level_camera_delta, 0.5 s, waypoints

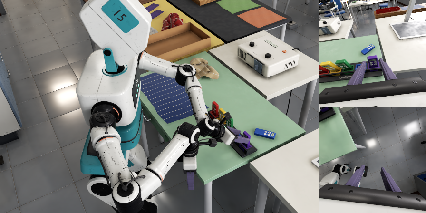R 25 1087 824, 0 100 0, -6 0 -100, 62. L 276 1151 1097, 69 63 36, 47 0 -88, 52. Base. Camera 1999, -6 65 76, 100 9 0

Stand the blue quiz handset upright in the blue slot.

R500500500 L394462628494523550500 B500500500
